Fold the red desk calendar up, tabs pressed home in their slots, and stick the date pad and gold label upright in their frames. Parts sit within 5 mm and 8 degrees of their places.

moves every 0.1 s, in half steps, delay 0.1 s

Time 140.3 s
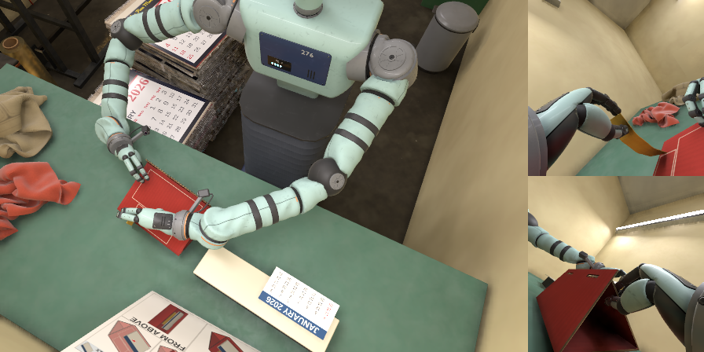C564 R427705348557540428511410459000t514534604i517545605m503542603e403687456 L430692317427563526568571518024t512473605i518437604m509434605e543684341

R495496509505500497500 L499506504496500493500
R493498510507500496500 L498508506493500489500
R490500512508500494500 L498510508493500489500
R490500514508498494500 L498514508493502488500
R490500514508498494500t502531482i498477487m501495498 L498516508491502487500
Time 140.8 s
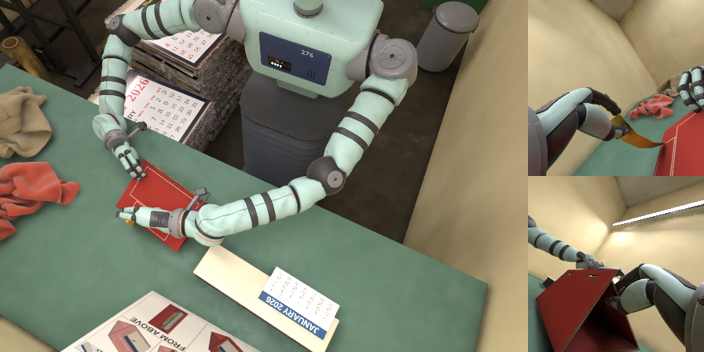C564 R424706350560542431507412453000t514534604i517544605m503542603e402684458 L428696318434571523575565514024t512473605i518437604m509434605e541681340

R488500513509500492500 L497518510491502487500
R489502515509500492500 L497520510492502485500
R489502515508500494500 L497520510492500485500
R490504514510500495500 L497520511491500487500
R490504512510500495500 L498520512491502487500
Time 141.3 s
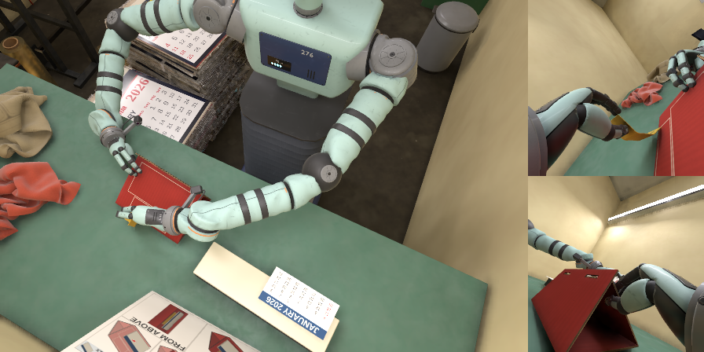C564 R420707354562542434501416446000t514534604i518544605m503543604e401681460 L427702320443580518582557509024t512473605i518437604m509434605e538678341

R490504512508500494500 L499518510493502489500
R493502510506498495500 L499514510495502490500
R495502509505498497500 L499512510494502492500
R496502507505500497500 L500508508495500494500
R498500506 L501504504497500495500
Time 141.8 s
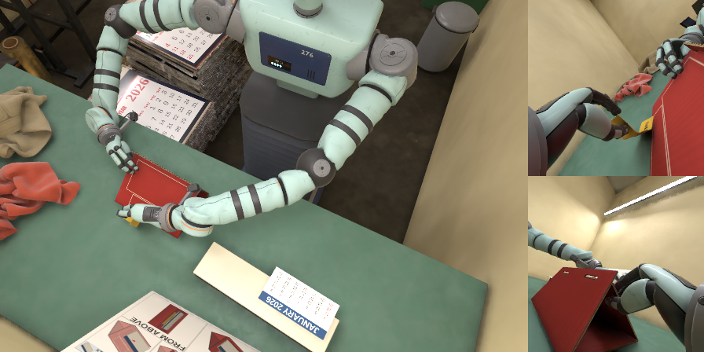C564 R418709356565543438497419441000t513534604i518544605m503543604e401679461 L425708322451586514587549504024t512473605i518437604m509434605e535676343

Rt502531482i498478487m501493496 L503500503
hold
hold
hold
hold
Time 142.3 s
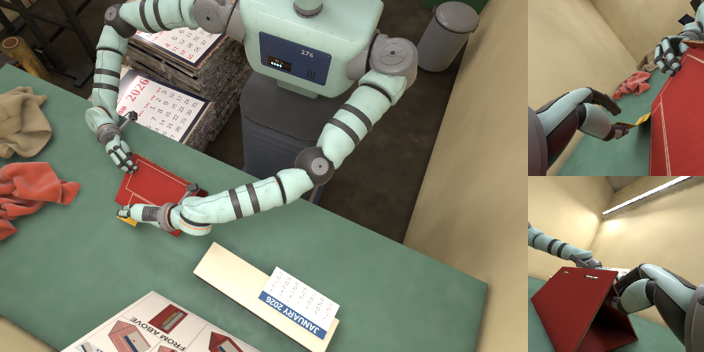C564 R417709357565543438496420441000t513534604i517544605m503544604e401679461 L425709322452587514588548504024t512473605i518437604m509434605e534676343

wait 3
Li501503501m497503501
Li502505500m497507498
Li501505500m497507498
Li500506499m498507498
Li500506499m498505499
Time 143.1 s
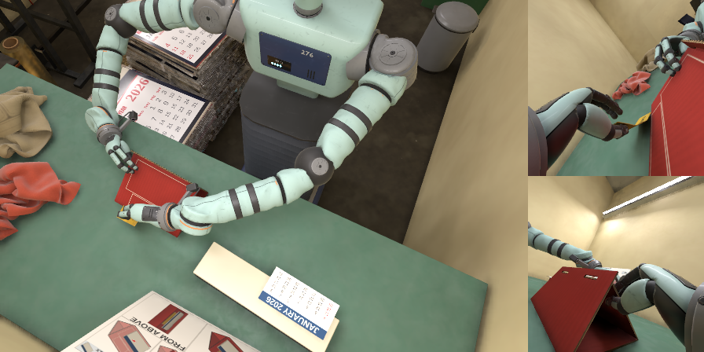C564 R417709357565543438497420441000t513534604i517544605m503544604e401679461 L425709323452587514588548504019t512473605i519442605m506441604e534676343

Li500506499m498505499
Li500505499m498505499
Li499505499m499505499
Li499505499m500505499
Li499505499m500505499
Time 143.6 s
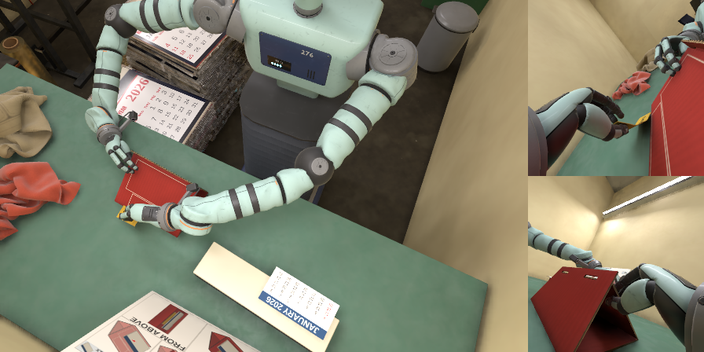C564 R417709357565543438497420441000t513534604i517544605m503544604e401679461 L425709323452587514588548504010t512472605i518451603m503449602e534676343

Li500505498m500505498
Li500505498m500505498
Li500505498m500505498
Li499504499m500505499
Li499504499m500505498
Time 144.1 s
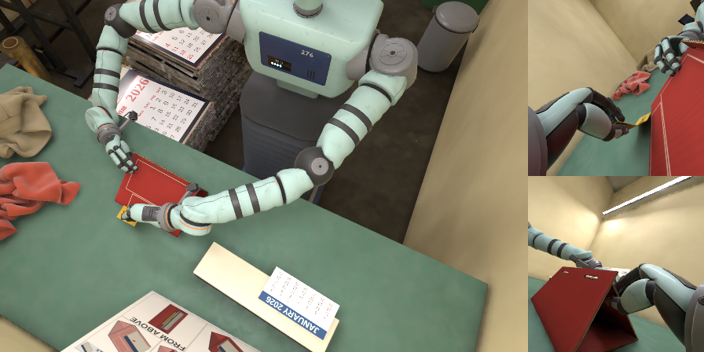C564 R417709357565543438497420441000t513534604i517544605m503544604e401679461 L425709322452587514588548504002t512472605i518459601m503457600e534676343

Li499504499m501505498
hold
L503492503i500502499
L503490503i500502499
L505486504i500503498
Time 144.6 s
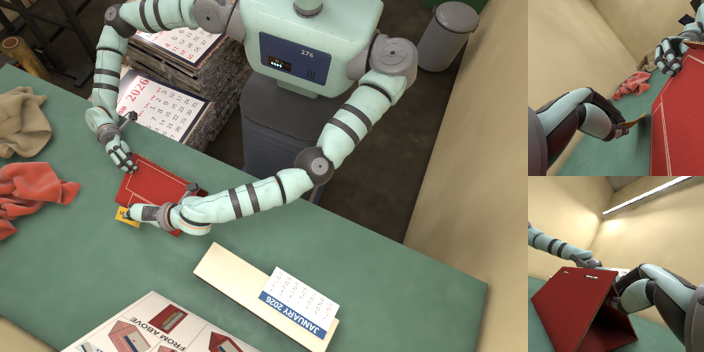C564 R417709357565543438497420441000t513534604i517544605m503544604e401679461 L425708323452587514588548504000t512473605i517463600m504462598e534675343

L506484502i500504498
L506482502i500504498
L504482501i500503498
L504484501i500502498m500502499
L503486503i500500499
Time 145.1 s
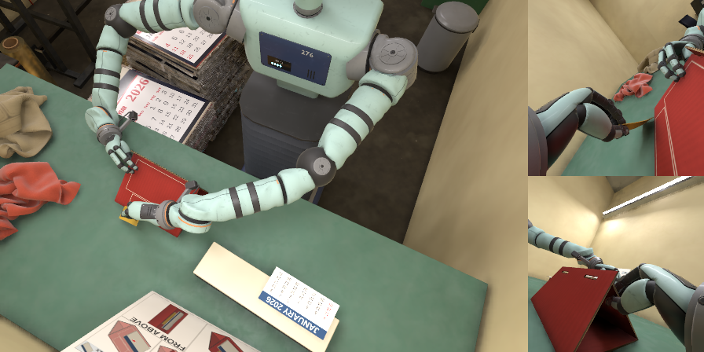C564 R417709357565543438497420441000t513534604i517544605m503544604e401679461 L425705322452587513588547504000t512474605i517465598m504462598e534674342

Rt501530482i498477487 Li500498500m500503498
L505492504i500497502
hold
Li499501501m500498501
L504496501i499501500
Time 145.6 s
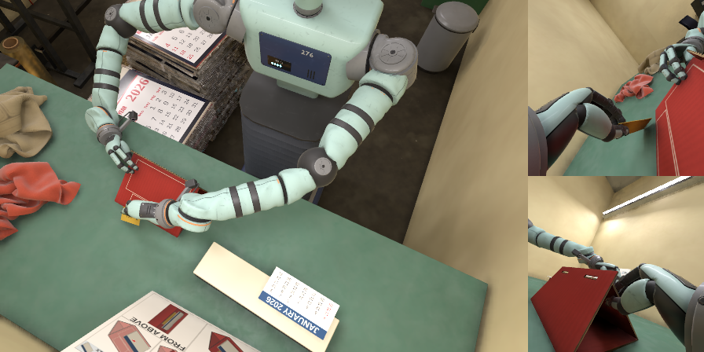C564 R417709357565543438496420441000t512534604i518544605m503543604e401679461 L425704323452587514588548504000t512474605i517463600m505464597e535673342

Lm500496502
Li500501499m500499501
L506494502501500502500m500501500
L515488500508500509500
L526482497514498515500
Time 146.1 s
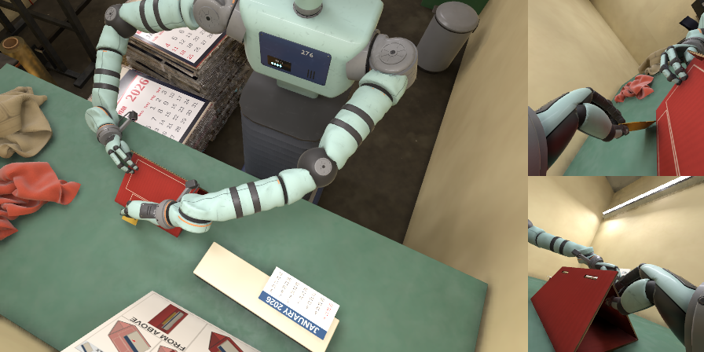C564 R417710357565543438496420441000t512534604i518544605m503543604e401679461 L426703323451586515587549504000t512474605i517464599m505462598e535673342

L531484495518498518500
L530486497519498518500e532532491
R502496499502494501500 L530492497519498518500e530534497
R501496496502490501500 L528498496517498520500
R500498494500488500500 L528502496517498520500
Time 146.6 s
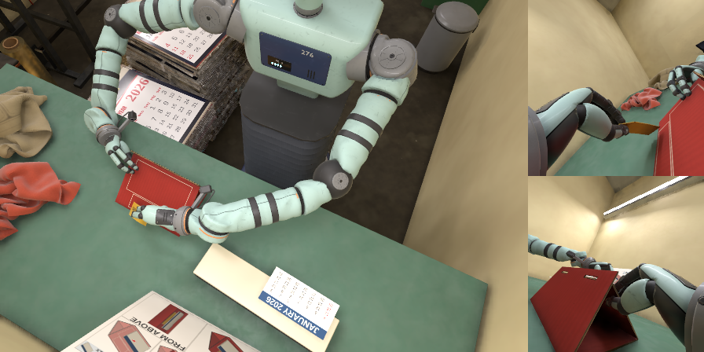C564 R417709356567543440498420440000t512534604i518544605m503543604e401679460 L432700321438573527578561515000t512474605i517464599m505462598e545681338

R502498494500486500500 L528506496518498518500
R502496494501488502500 L528506496519498518500
R502496494501488502500 L526504497518498518500
R502496494499488502500 L517500499509500511500
R502496494500488500500 L508498500503500503500
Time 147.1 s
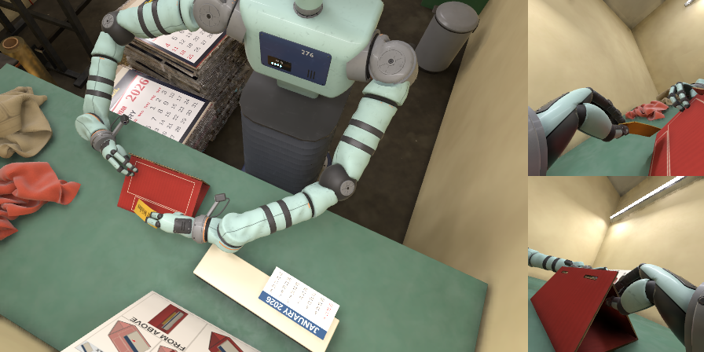C564 R417709355574543448505420440000t512534604i518544605m503543604e400679454 L439702320426557536567569527000t512474605i517464599m505462598e551694342

R501498498502492501500
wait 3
Rt500517493i499488494m501496498
Rt500501500i500499500m500499500
R504496501t500499500i500501500m500501500
Rt500499500i499501500m500502500
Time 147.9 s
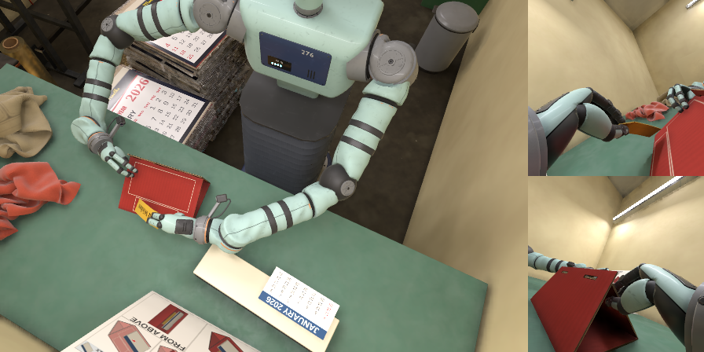C564 R417710354576543452508420440000t512533604i519545605m503544604e400680451 L439702320426557536567569527000t512474605i517464599m505462598e551695342

Rt499499499i499502499m500502499
Rt499498500i500502500m500503500
Rt500491500i500510500m500509501
Rt500488500i500513500m500513501
hold
hold
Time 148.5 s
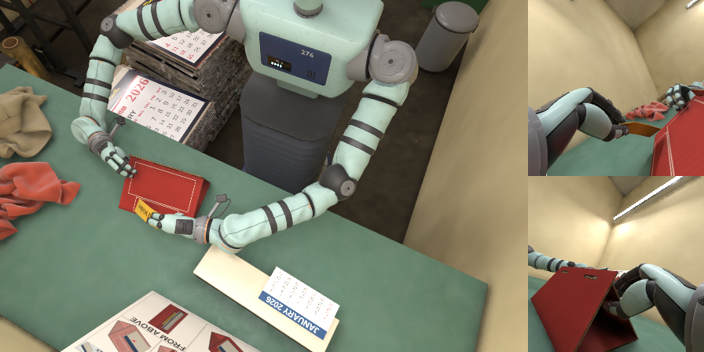C564 R417710354576544452508420440021t512522604i518557605m503556605e400679451 L439702320426557536567569527000t512474605i517464599m505462598e551695342

hold
hold
Rt501499501m501501501
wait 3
R496494507
R485490516
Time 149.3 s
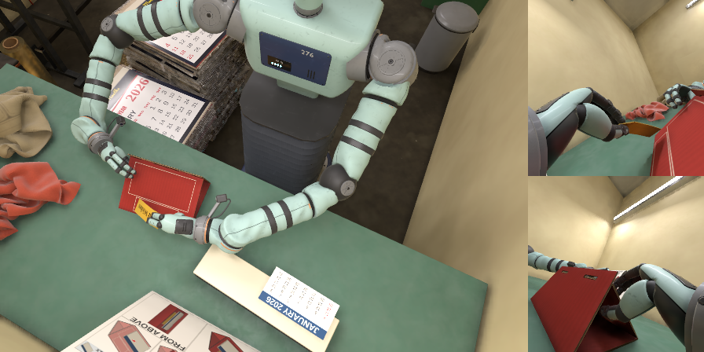C564 R417710354576544452508420440029t513518605i518560605m504560606e400679451 L439702320426557536567569527000t512474605i517464599m505462598e551695342

R476488524
R471486527
R470480516505496506500
R471470500515492513500
R476466484522488517500
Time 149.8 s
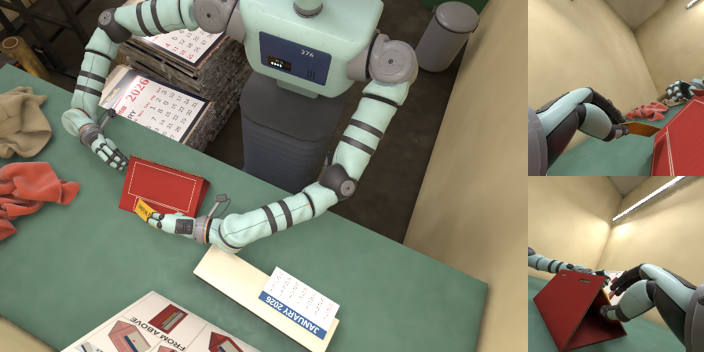C564 R410707359576546453510421439029t513518605i518560605m504560606e399675453 L439702320426557536567569527000t512474605i517464599m505462598e551695342

R481466471525488520500
R490472465527488521500
R496480465529488521500
R505490464528486523500
R513502464527486523500
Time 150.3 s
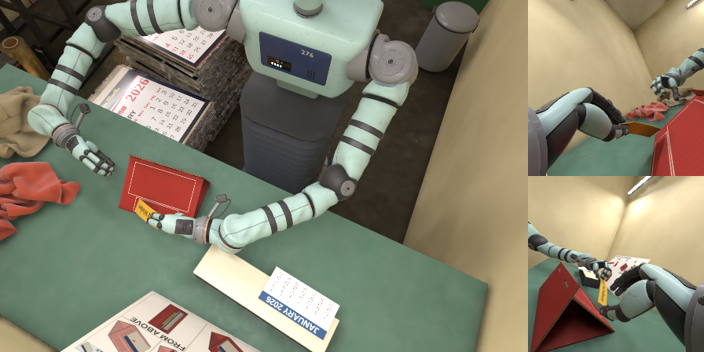C564 R405701352570568476531441425029t513518605i518560605m504560606e397665441 L439702320426557536567569527000t512474605i517464599m505462598e551695342

R517508463527488523500
R520510462527488523500
R520510462527486523500
R520512462527486523500
R520512462525488522500
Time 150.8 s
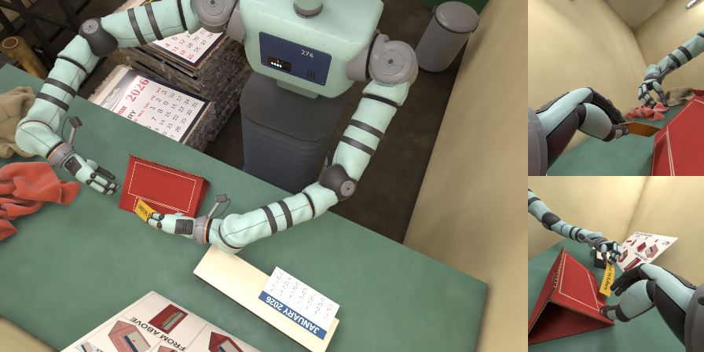C564 R408704342555583504551470419029t513518605i518560605m504560606e400661423 L439702320426557536567569527000t512474605i517464599m505462598e551695342

R519510466523488520500
R513506477518492516500
R509500490508496509500
hold
hold
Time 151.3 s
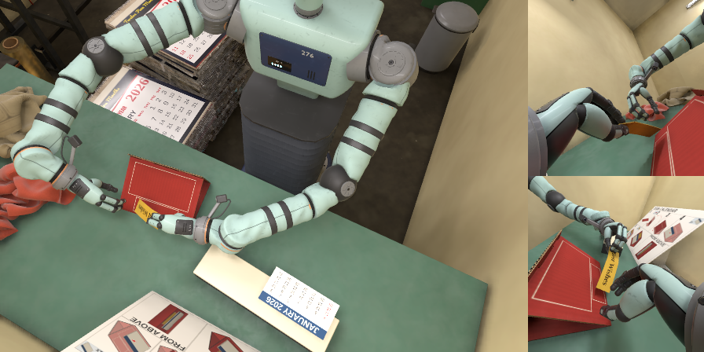C564 R411708335542588524561493421029t513518605i518560605m504560606e407659407 L439702320426557536567569527000t512474605i517464599m505462598e551695342

hold
hold
hold
R506496502
hold
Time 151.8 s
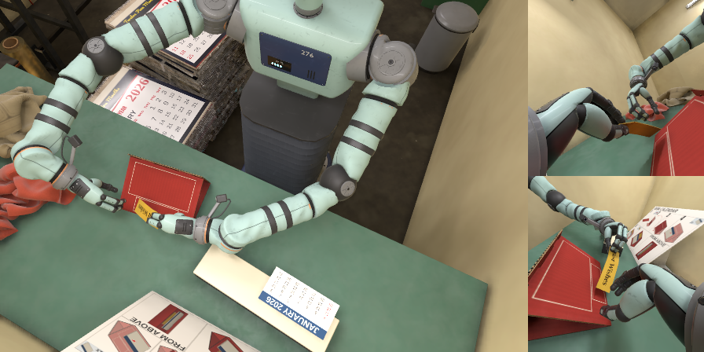C564 R411708335541588524561493421029t513518605i518560605m504560606e406659407 L439702320426557536567569527000t512474605i517464599m505462598e551695342

hold
Rt501508500i500496501m500496500
Rt502522497
Rt504530489i500497500
Rt505530486
Rt504522487
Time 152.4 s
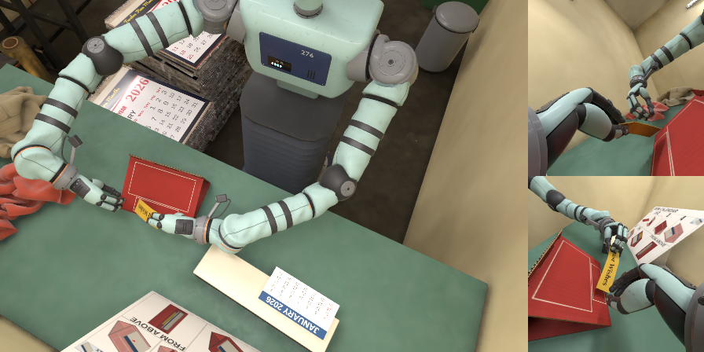C564 R411708335541588524561493421002t516542599i518557606m504557606e406659407 L439702320426557536567569527000t512474605i517464599m505462598e551695342

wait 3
Rt501504497
hold
hold
Rt502509491i500506500m500506500
Rt504514485
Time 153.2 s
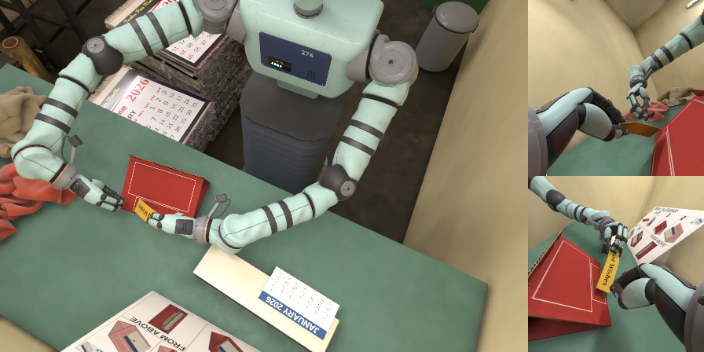C564 R411708335541588524561493421000t518556592i518560606m504557606e406659407 L439702320426557536567569527000t512474605i517464599m505462598e551695342

hold
Rt502509490
hold
Rt500505491
Rt499505491
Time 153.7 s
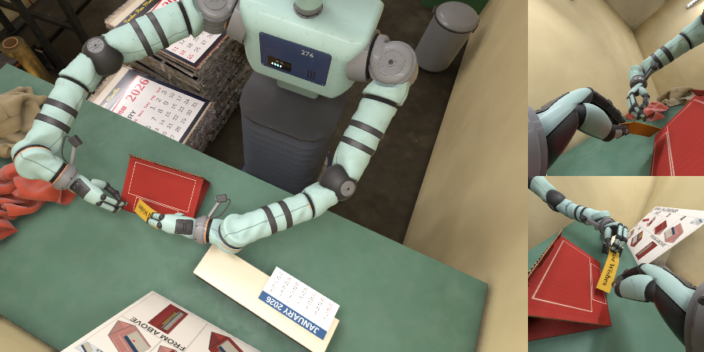C564 R411708335541588524561493421000t523565583i518569606m504562606e406659407 L439702320426557536567569527000t512474605i517464599m505462598e551695342

Rt497504494
Rt496504496
Rt496503498
Rt497503499
Rt497502500
Rt497501500 L503498503502498501500
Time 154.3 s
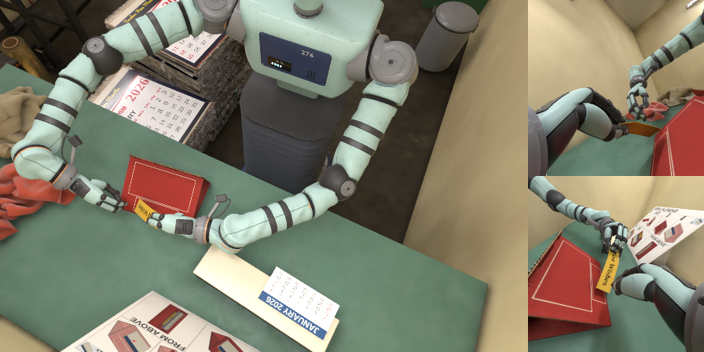C564 R411708335541588524561493421000t521565582i517569606m504562606e406659407 L439702320426557536567569527000t512474605i517464599m505462598e551695342

Rt498500501 L500504506509492498500
L495510509514484496500
Rt498501500 L495514511516482494500
L497514511516482494500
Rt499502499 L503514509511488497500
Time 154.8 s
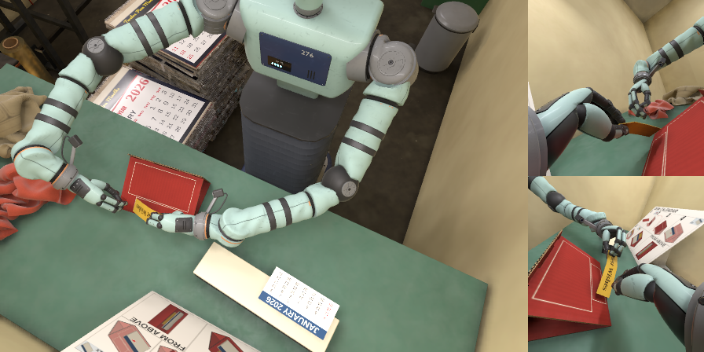C564 R411708335541588524561493421000t520564584i517569606m504562606e406659407 L437704321424556534565564540000t512474605i517464599m505462598e553696342

Rt499502498 L509512511
L514512510
L514510508
Rt499502498 L514510508
L514512508
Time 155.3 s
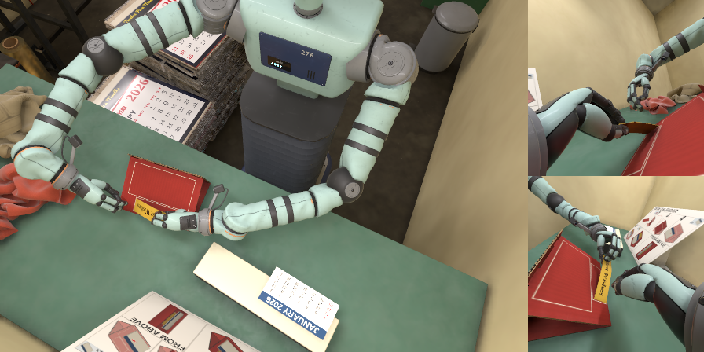C564 R411708335541588524561493421000t520565584i517569606m504562606e406659407 L439709323423555533564561547000t512474605i517464599m505462598e556698342

L514512508
L512510510
L508504507
hold
hold
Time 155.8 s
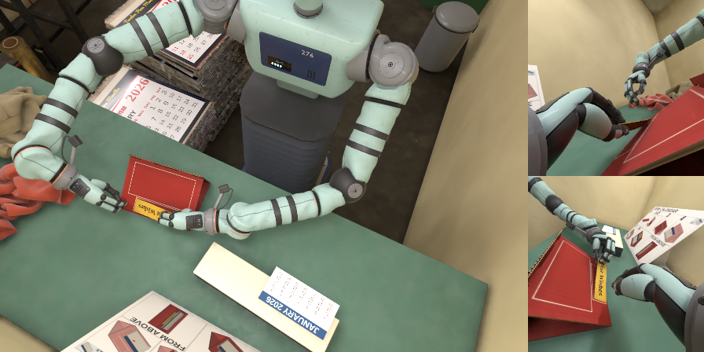C564 R411708335541588524561493421000t520565584i517569606m504562606e406659407 L441713325423555533564561546000t512474605i517464599m505462598e559701344

hold
R509510511494502506500 L503498503501502496500
R516522517490504512500 L503500505502502494500
R518524522488506513500 L505500506502502492500
R516522522488504513500 L505500504502504492500
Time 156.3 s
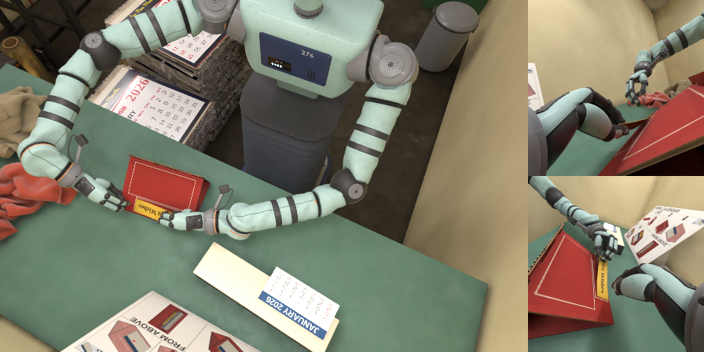C564 R412711337538590520560493420000t520565584i517569606m504562606e404659413 L441713325425556534566560546000t512474605i517464599m505462598e559700343

R514518517491502508500
R509514511
R506510508
R506508508
R504504507
